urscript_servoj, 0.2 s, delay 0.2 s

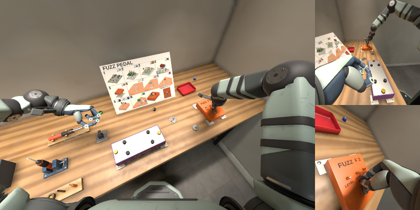R joints 120 17 13 91 38 6 23, 576 -341 64, 0 -1 -100, 71 -71 0, 0, tips 11 32 104, 17 42 105, 4 46 105, -9 36 48. L joints 153 41 -21 110 -45 -58 -32, 356 242 232, -56 -51 -66, -66 75 -1, 0, tips 14 -33 90, 16 -43 91, 6 -37 57, -8 -35 51. Torso joints 739. Base. Head 0 52. Camera 130 1 646, 62 0 -79, 0 -100 0
servoj([2.1031, 0.2951, 0.2254, 1.5944, 0.6658, 0.1090, 0.3984]) # right
rq_move(255) # right
set_thumb([0.011, 0.032, 0.104]) # right
set_index([0.017, 0.042, 0.105]) # right
set_middle([0.004, 0.046, 0.105]) # right
set_ring([-0.009, 0.036, 0.048]) # right
servoj([2.6760, 0.7188, -0.3700, 1.9197, -0.7818, -1.0123, -0.5524]) # left
rq_move(255) # left
set_thumb([0.014, -0.033, 0.090]) # left
set_index([0.016, -0.043, 0.091]) # left
set_middle([0.006, -0.037, 0.057]) # left
set_ring([-0.008, -0.035, 0.051]) # left
set_torso([0.739])
set_base([0.000, 0.000, 0.0000])
set_head([-0.0005, 0.8997])

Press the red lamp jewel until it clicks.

servoj([2.0805, 0.2894, 0.2257, 1.5781, 0.6639, 0.1054, 0.3986]) # right
set_index([0.017, 0.046, 0.106]) # right
set_middle([0.003, 0.047, 0.105]) # right
servoj([2.6736, 0.7193, -0.3671, 1.9175, -0.7815, -1.0124, -0.5508]) # left
set_thumb([0.015, -0.036, 0.089]) # left
set_index([0.017, -0.041, 0.090]) # left
set_middle([0.005, -0.037, 0.057]) # left
set_base([0.000, 0.000, -0.0004])
set_head([-0.0016, 0.8993])
